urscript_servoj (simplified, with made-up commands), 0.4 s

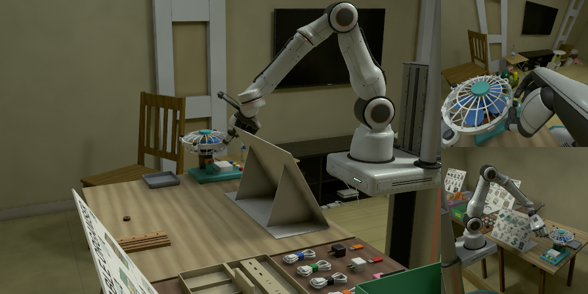R joints 15 17 121 -83 68 150, 510 -322 168, 34 -37 -86, -64 -76 8, 16, tips 25 40 155, 24 92 156, 9 62 103, -14 58 90, -30 56 82. Torso joints 583. Base. Camera 1097 1403 631, -29 -92 -26, -95 31 -1
servoj([0.2559, 0.2988, 2.1047, -1.4435, 1.1883, 2.6184])
rq_move(226)
set_thumb([0.025, 0.040, 0.155])
set_index([0.024, 0.092, 0.156])
set_middle([0.009, 0.062, 0.103])
set_ring([-0.014, 0.058, 0.090])
set_little([-0.030, 0.056, 0.082])
set_torso([0.583])
set_base([0.000, 0.000, 0.0000])

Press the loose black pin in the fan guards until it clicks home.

servoj([0.2573, 0.2700, 2.0989, -1.4311, 1.2062, 2.5763])
rq_move(230)
set_thumb([0.025, 0.041, 0.154])
set_middle([0.009, 0.062, 0.105])
set_ring([-0.014, 0.058, 0.093])
set_little([-0.030, 0.056, 0.084])
set_base([0.000, 0.000, 0.0002])
